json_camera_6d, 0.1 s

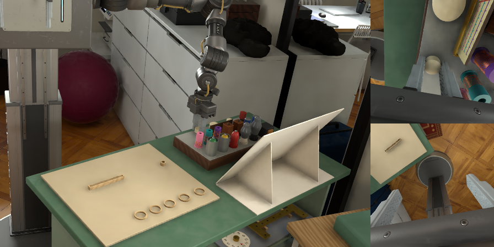R -433 -273 1321, -12 88 46, -93 5 -36, 110. L 49 20 1856, -13 88 46, 64 43 -64, 25. Base. Camera 925, 12 -88 -46
{"right": {"position": [-0.433, -0.273, 1.321], "rotation": [0.338, 0.470, -0.815, -0.933, 0.055, -0.355], "gripper": 0.110}, "left": {"position": [0.049, 0.020, 1.856], "rotation": [0.761, -0.212, 0.613, 0.637, 0.427, -0.642], "gripper": 0.025}, "base": [0.000, 0.000, 0.000]}

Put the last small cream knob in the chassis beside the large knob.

{"right": {"position": [-0.433, -0.273, 1.321], "rotation": [0.338, 0.470, -0.815, -0.933, 0.055, -0.355], "gripper": 0.110}, "left": {"position": [0.049, 0.025, 1.859], "rotation": [0.761, -0.213, 0.613, 0.637, 0.426, -0.642], "gripper": 0.000}, "base": [0.000, 0.000, 0.000]}
